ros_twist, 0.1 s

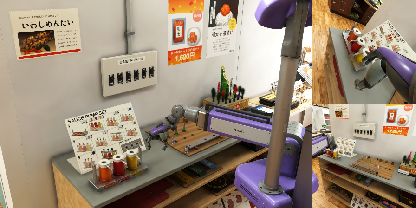R 480 425 164, 0 1 -100, 56 83 1, 60, tips 15 9 122, 24 85 123, 6 85 123, -9 31 79, -19 32 70. Base. Camera -790 948 925, 86 -35 -36, -38 -92 0

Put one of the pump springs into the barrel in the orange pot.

twist: {linear: {x: 0.113, y: -0.187, z: -0.034}, angular: {x: 0.00, y: 0.00, z: 0.00}}
gripper: {position: 0.046}
thumb: {thumb_x: 0.000, thumb_y: 0.011, thumb_z: 0.000}
index: {index_x: 0.000, index_y: -0.036, index_z: 0.001}
middle: {middle_x: 0.000, middle_y: -0.034, middle_z: 0.000}
ring: {ring_x: 0.000, ring_y: 0.000, ring_z: 0.000}
little: {little_x: 0.000, little_y: 0.000, little_z: 0.000}
cmd_vel: {linear: {x: 0.000, y: 0.000}, angular: {z: 0.00}}
